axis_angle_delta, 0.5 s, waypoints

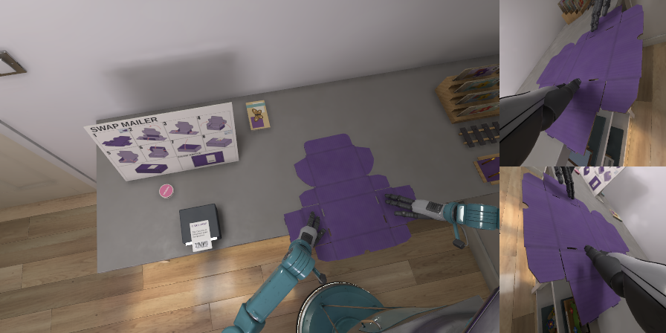R 403 -235 803, -7 -5 -100, 82 57 -8, 29, tips 55 104 75, 27 143 97, 4 153 102. L 437 163 801, -6 6 -100, -71 70 8, 29, tips 55 -104 74, 27 -144 97, 4 -153 102. Base. Camera 386 373 1812, 34 -11 -93, -31 -95 0

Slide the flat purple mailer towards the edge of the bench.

right position: 0.0 0.0 -0.1; gripper: 2.9; thumb: 0.0 0.0 0.0; index: 0.0 0.0 0.0; middle: 0.0 0.0 0.0
left position: 0.0 0.0 -0.2; rotation: 0.17 0.63 -0.76 0.6; gripper: 2.9; thumb: 0.0 0.0 0.0; index: 0.0 0.0 0.0; middle: 0.0 0.1 0.1
base: 0.0 0.0 0.0
